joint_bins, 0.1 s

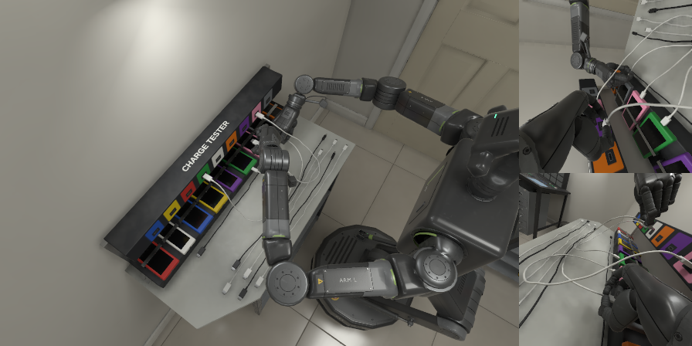R joints 75 24 -69 57 115 -71 -60, 570 -64 53, -11 22 -97, 10 97 21, 0, tips 18 39 105, 20 53 108, 7 45 62, -10 42 56, -22 41 51. L joints 92 41 -81 97 80 -43 -46, 599 84 197, 71 0 -70, 0 100 0, 5, tips 17 -33 106, 18 -60 108, 7 -45 63, -10 -43 55, -22 -42 50. Torso joints 276. Base. Camera 268 551 1049, 27 -39 -88, -83 -56 -1

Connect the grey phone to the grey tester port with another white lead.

129 126 127 124 128 126 127 0 128 128 128 128 128 128 128 128 128 128 128 128 128 128 128 128 128 128 128 128 128 128 0 128 128 128 128 128 128 128 128 128 128 128 128 128 128 128 128 128 128 128
